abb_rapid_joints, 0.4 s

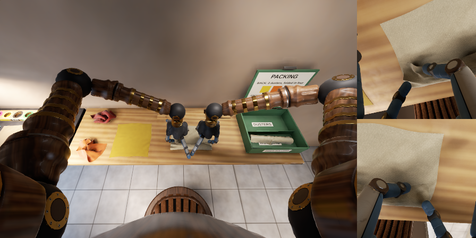R joints 44 85 -126 120 -114 64 34, 498 -176 64, -2 -1 -100, -65 -76 2, 40, tips 0 -29 179, 146 0 158, 0 30 179, -146 0 158. L joints 24 80 -120 113 -111 68 34, 498 8 64, -1 1 -100, 48 -88 -1, 40, tips 0 30 179, 143 0 160, 0 -29 178, -145 0 158. Torso joints 459. Base. Head 0 56. Camera 109 -1 871, 55 0 -83, 0 -100 0
T_ROB_R: MoveAbsJ [44.2,84.7,-125.6,120.4,-114.0,63.7,33.9], vmax, fine, tool0;
T_ROB_R: g_MoveTo 39.6;
T_ROB_R: Set_thumb [0.0,-29.4,179.1];
T_ROB_R: Set_index [145.6,0.0,157.7];
T_ROB_R: Set_middle [0.0,29.8,179.0];
T_ROB_R: Set_ring [-145.7,0.0,157.6];
T_ROB_L: MoveAbsJ [23.7,80.4,-119.6,112.6,-111.4,67.7,34.1], vmax, fine, tool0;
T_ROB_L: g_MoveTo 39.7;
T_ROB_L: Set_thumb [0.0,29.8,178.5];
T_ROB_L: Set_index [143.2,0.0,160.1];
T_ROB_L: Set_middle [-0.1,-29.5,178.5];
T_ROB_L: Set_ring [-145.4,-0.3,158.0];
Set_torso [459.4];
Set_base [0.0,0.0,0.0];
Set_head [-0.1,56.0];

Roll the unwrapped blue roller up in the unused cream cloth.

T_ROB_R: MoveAbsJ [43.6,85.9,-128.6,124.8,-119.5,62.5,28.5], vmax, fine, tool0;
T_ROB_R: g_MoveTo 39.8;
T_ROB_R: Set_thumb [0.0,-29.5,179.1];
T_ROB_R: Set_index [146.0,0.0,157.4];
T_ROB_R: Set_middle [0.0,30.0,178.9];
T_ROB_R: Set_ring [-145.5,0.2,157.6];
T_ROB_L: MoveAbsJ [22.8,81.1,-121.7,116.6,-115.5,67.5,32.4], vmax, fine, tool0;
T_ROB_L: g_MoveTo 39.8;
T_ROB_L: Set_thumb [0.0,29.0,178.6];
T_ROB_L: Set_index [147.2,0.0,156.1];
T_ROB_L: Set_middle [-0.1,-29.6,178.5];
T_ROB_L: Set_ring [-147.0,-0.3,157.4];
Set_base [0.1,0.0,0.0];
